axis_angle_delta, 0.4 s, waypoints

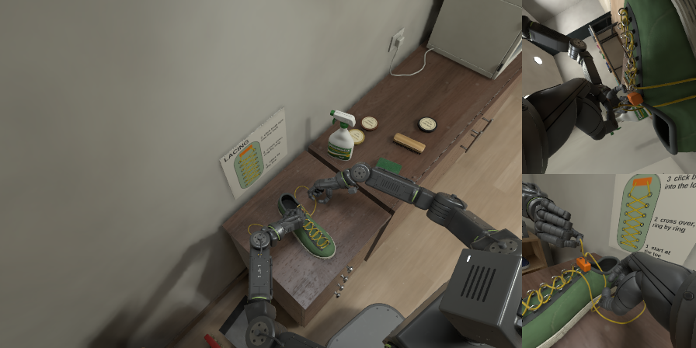R 592 -74 107, -16 62 -77, 85 48 21, 5, tips 14 27 91, 15 52 92, 5 37 62, -9 34 55, -18 33 50. L 596 14 158, 66 -69 -30, 71 70 -6, 0, tips 15 -32 91, 16 -43 92, 5 -36 56, -8 -35 50, -18 -34 46. Base. Camera 193 322 1295, 46 -22 -86, -59 -80 -10

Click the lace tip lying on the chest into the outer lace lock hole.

right position: 0.0 0.0 0.0; gripper: 0.4; thumb: 0.0 0.0 0.0; index: 0.0 0.0 0.0; middle: 0.0 0.0 0.0; ring: 0.0 0.0 0.0; little: 0.1 0.0 -0.1
left position: -0.3 -0.1 -0.6; rotation: -0.29 -0.96 -0.08 0.8; thumb: 0.0 -0.3 -0.1; index: 0.0 0.3 -0.2; middle: 0.0 0.0 0.0; ring: 0.0 0.0 0.1; little: 0.0 0.0 0.0
base: 0.0 0.0 0.0
